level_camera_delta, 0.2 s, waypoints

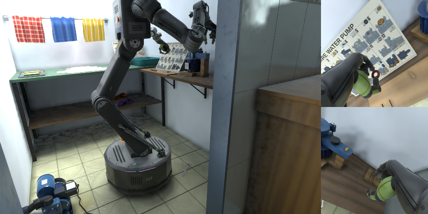R 321 7 1333, 0 100 0, 86 0 50, 28, tips 15 17 124, 16 76 126, 7 44 74, -10 40 66, -22 39 59. L 35 105 1847, -1 100 1, -89 0 -46, 10, tips 17 -28 107, 18 -64 108, 6 -44 67, -10 -41 59, -21 -40 54. Base. Camera 1027, -1 32 95, 100 3 0

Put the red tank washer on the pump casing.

R500500500500498500501t500500500i500500500m500499499r500500500l500500500 L532472466500494500490t500498499i500504498m500500500r500501500l500500500 B500500500
